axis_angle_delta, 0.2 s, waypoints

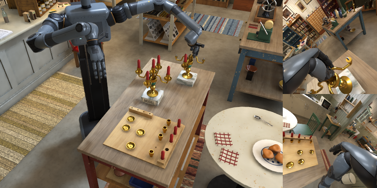R 606 -26 424, 0 0 -100, 100 0 0, 96, tips 17 -13 122, 29 106 123, 6 107 125, -18 107 121. L 362 704 245, -4 2 -100, 69 -72 -4, 4, tips 17 -36 123, 24 -56 124, 6 -56 124, -14 -43 57. Base. Camera 1788 -176 1205, -74 24 -63, 31 95 0

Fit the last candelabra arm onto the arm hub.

right position: 0.0 0.0 0.0; rotation: -0.19 -0.98 0.03 0.1; thumb: 0.0 0.0 0.0
left position: 0.1 -0.1 0.0; rotation: 0.20 0.68 0.70 0.7; gripper: 0.0; thumb: 0.2 -1.7 -0.7; index: -0.1 1.1 -0.5; middle: 0.0 0.8 -0.4; ring: 0.0 0.0 0.0
base: 0.0 0.0 0.0
